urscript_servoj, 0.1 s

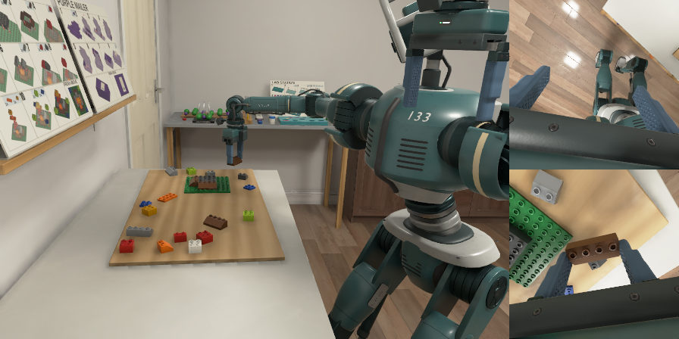R joints 97 112 -99 74 -93 87 18, 174 -726 887, -1 -2 -100, -83 -56 1, 62. L joints 156 53 -113 100 134 -115 49, 325 273 1236, 0 0 -100, 0 -100 0, 110. Torso joints 351. Base. Camera 826 656 1310, -45 -84 -29, -89 46 3
servoj([1.6920, 1.9603, -1.7232, 1.2937, -1.6200, 1.5146, 0.3100]) # right
rq_move(110) # right
servoj([2.7234, 0.9219, -1.9635, 1.7433, 2.3396, -1.9986, 0.8547]) # left
rq_move(0) # left
set_torso([0.351])
set_base([0.000, 0.000, 0.0000])

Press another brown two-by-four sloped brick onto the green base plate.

servoj([1.6619, 1.9084, -1.7146, 1.4293, -1.6024, 1.5066, 0.1769]) # right
rq_move(141) # right
servoj([2.7236, 0.9217, -1.9632, 1.7421, 2.3403, -1.9996, 0.8545]) # left
set_base([0.000, 0.000, -0.0001])
